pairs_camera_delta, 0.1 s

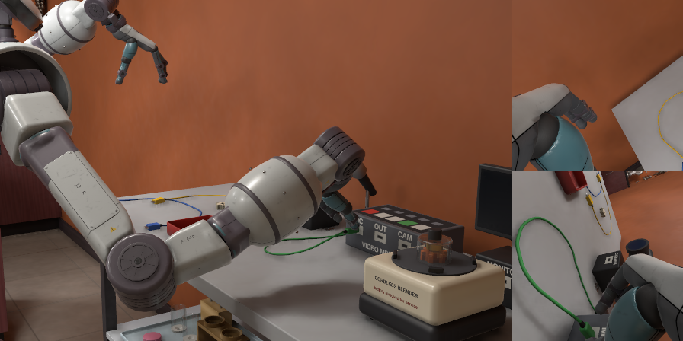R 204 113 1438, 51 71 48, -49 -22 84, 22, tips 21 29 153, 22 88 155, 9 54 86. L -356 -287 1939, -5 96 27, -85 10 -51, 119, tips 22 14 152, 30 -130 154, 6 -130 154. Base. Camera 462, 0 -98 -19

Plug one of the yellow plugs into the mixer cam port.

R: position x=-9 y=-51 z=-14 rotation rx=+0.0 ry=+4.3 rz=+0.8 grip=-1 thumb thumb_x=+1 thumb_y=+0 thumb_z=+0 index index_x=+0 index_y=-1 index_z=+0 middle middle_x=+0 middle_y=+0 middle_z=+6 | L: position x=+0 y=+0 z=+0 rotation rx=+0.0 ry=-0.1 rz=+0.0 | base forward=+0 left=+0 turn_left=+0.0
